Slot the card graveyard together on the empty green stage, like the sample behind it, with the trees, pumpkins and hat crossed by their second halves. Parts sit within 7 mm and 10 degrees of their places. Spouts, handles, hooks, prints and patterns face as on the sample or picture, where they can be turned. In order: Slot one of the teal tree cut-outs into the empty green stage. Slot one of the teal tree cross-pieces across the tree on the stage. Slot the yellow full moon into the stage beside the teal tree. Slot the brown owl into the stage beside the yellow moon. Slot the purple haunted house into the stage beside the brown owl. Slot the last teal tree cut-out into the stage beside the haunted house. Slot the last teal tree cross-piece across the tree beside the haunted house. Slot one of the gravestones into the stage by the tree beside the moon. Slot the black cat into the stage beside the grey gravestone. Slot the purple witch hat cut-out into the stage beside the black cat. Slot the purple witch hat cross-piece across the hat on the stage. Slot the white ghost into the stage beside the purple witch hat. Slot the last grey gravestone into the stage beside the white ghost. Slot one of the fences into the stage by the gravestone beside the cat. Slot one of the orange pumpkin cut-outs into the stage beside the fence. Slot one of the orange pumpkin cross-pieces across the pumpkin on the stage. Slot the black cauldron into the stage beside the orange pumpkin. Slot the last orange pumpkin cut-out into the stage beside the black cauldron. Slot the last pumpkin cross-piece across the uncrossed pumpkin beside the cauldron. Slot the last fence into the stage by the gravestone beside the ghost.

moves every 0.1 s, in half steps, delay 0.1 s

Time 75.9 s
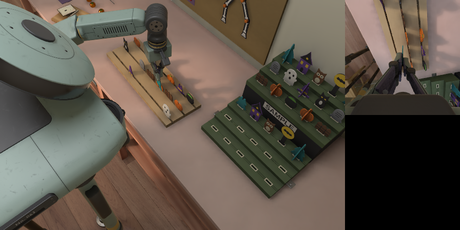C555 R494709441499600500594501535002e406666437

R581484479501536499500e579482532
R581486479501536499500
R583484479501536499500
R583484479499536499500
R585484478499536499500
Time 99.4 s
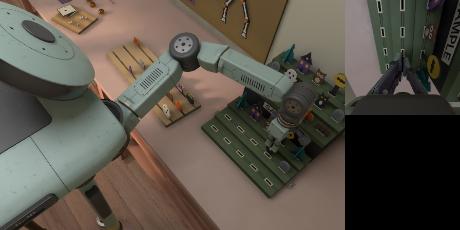C555 R588719372500600500580500560002e516667425

R500500500
hold
R499502501
R499508501
R500516500
R500524500
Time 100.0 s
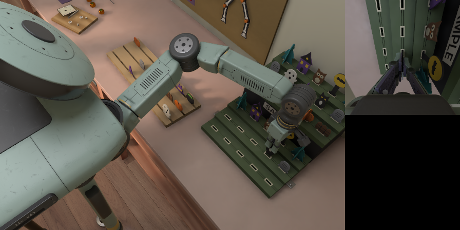C555 R588721371500600500580500560002e516667425

R500528500
R500526500
R500522500
R500512500
R501506501
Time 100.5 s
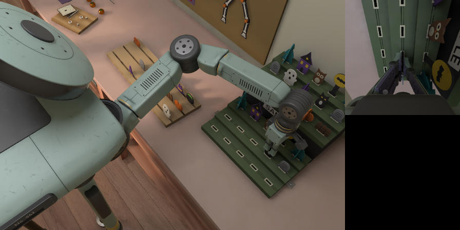C555 R588725371501600500580499560002e516670426

hold
R500504500
hold
hold
R500502500500500500510
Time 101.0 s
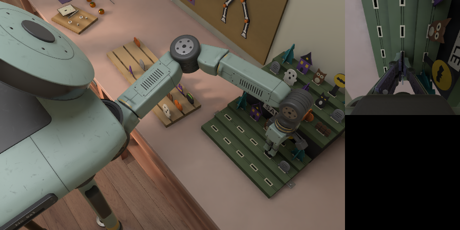C555 R588725371501600500580500560002e516670426

R500500500500500500514
hold
hold
hold
R501496501
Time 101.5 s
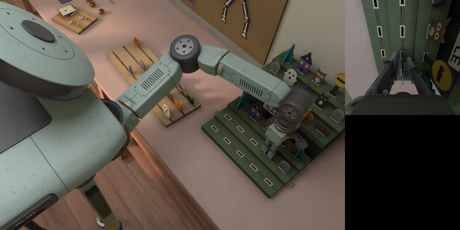C555 R588725371501600500580500560020e516670426

R500472500
R496448504
R476438524
R453446547
R435466566
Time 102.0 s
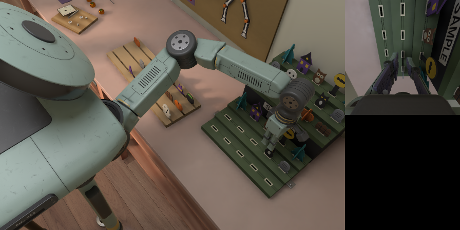C555 R585715375501600500580499560020e513665427

R426490574
R422502580500502503500
R420508582
R419510580
R420510579
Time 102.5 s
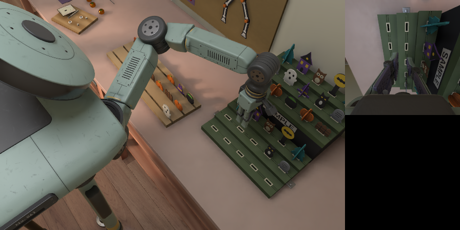C555 R564713395501600500581499559020e491664442

R422508578
R422510580
R422510578500502503500
R422510578
R422510580500502500500
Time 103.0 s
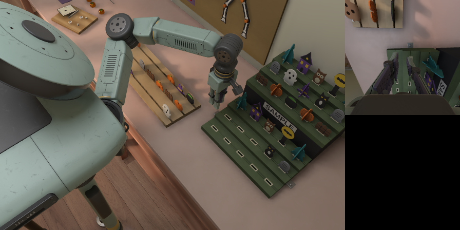C555 R541715419500600500581500558020e458670452

R422510580e398508500
R422510578e399492488
R422512578e405502486
R425522575
R432530568501502501500
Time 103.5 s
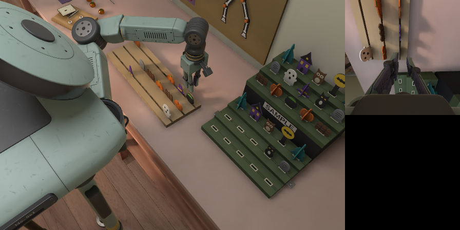C555 R522718438501600500582500558020e435672451

R452536548
R474534525
R491522511
hold
hold
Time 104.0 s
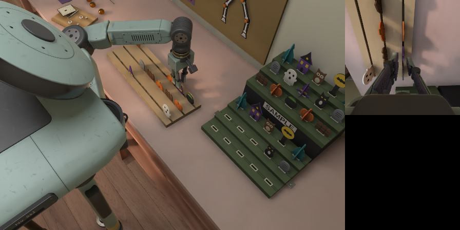C555 R512726447500600500582500557020e423679449

hold
R503522500
R503544500500500500494
R503550500
R501538499500500500481
R500520500
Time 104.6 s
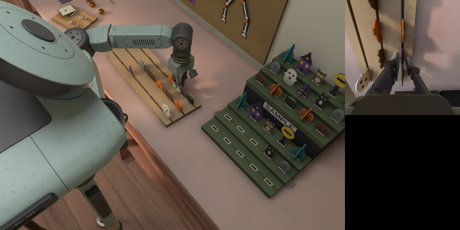C555 R513733447500600500582500557014e423682450

hold
hold
hold
hold
R500498500
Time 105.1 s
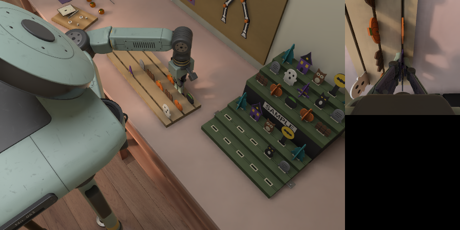C555 R513735447500600500582500557003e423683450

R500488500
R500474500
R500456500
R504440496
R524438476
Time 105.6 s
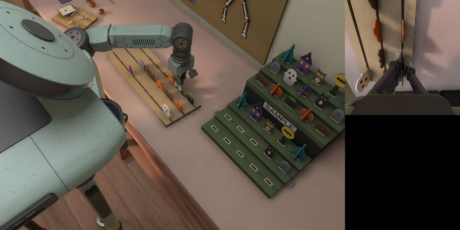C555 R513728447500600500582500557002e424679449

R547442456
R564460440
R572476431500498500500
R577490427
R577496427
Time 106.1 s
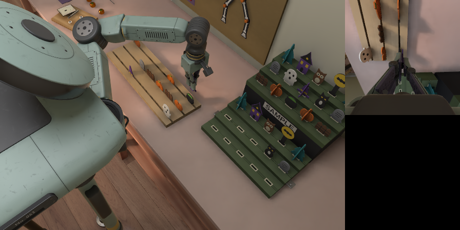C555 R528717433499600501582500558002e443669452

R578498425
R577498427499498499500
R577498427
R578498425
R578500425
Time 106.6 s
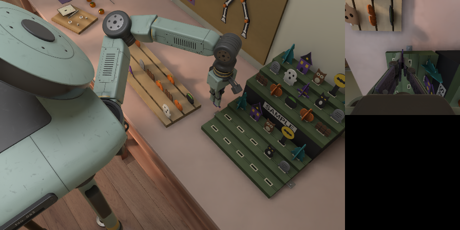C555 R547716415499600500581500559002e465665450

R575500428
R578502425499498499500
R577508427
R571520432
R564530440
